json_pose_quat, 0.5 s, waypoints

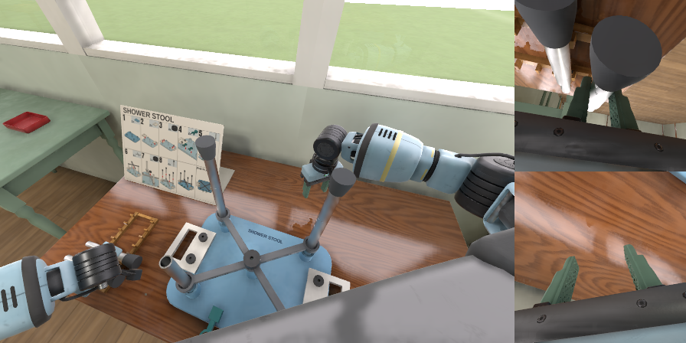R 520 -303 110, 0 -2 -100, -10 99 -2, 60. L 449 377 55, 33 53 -78, -85 53 0, 24. Base. Camera 172 -19 651, 65 -16 -74, -24 -97 0
{"right": {"position": [0.520, -0.303, 0.110], "rotation": [0.003, 0.052, -0.999, 0.009], "gripper": 0.060}, "left": {"position": [0.449, 0.377, 0.055], "rotation": [0.288, -0.459, 0.824, 0.162], "gripper": 0.024}, "base": [0.000, 0.000, 0.000]}

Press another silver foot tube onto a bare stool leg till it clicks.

{"right": {"position": [0.520, -0.304, 0.110]}, "left": {"position": [0.405, 0.287, 0.226], "rotation": [0.170, -0.468, 0.862, 0.094], "gripper": 0.000}}
